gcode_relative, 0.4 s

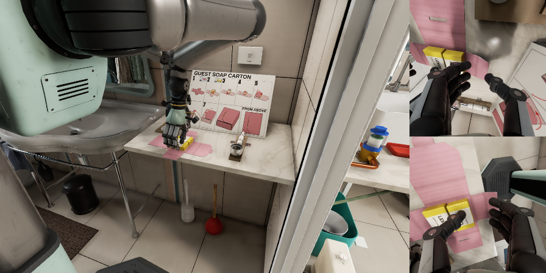R 419 -97 907, -16 0 -99, -98 5 16, 44, tips 0 -32 145, 23 29 146, 0 29 146, -23 29 146. L 561 -57 922, -11 -31 -94, 99 8 -15, 26, tips 0 22 145, 23 -21 147, 0 -21 147, -23 -21 147. Base. Camera -168 -498 1326, 79 37 -49, 43 -90 0

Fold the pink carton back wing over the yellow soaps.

T1 G91 G1 X0.0 Y-0.3 Z0.0 A0.0 B0.0 C0.0 S48.5
T1 M100 (thumb) 0.0 1.3 -0.3
T2 G91 G1 X7.4 Y13.5 Z-18.9 A10.4 B-8.4 C-38.6 S27.8
T2 M100 (index) 0.0 -1.2 0.0
T2 M100 (ring) 0.0 -1.3 0.5
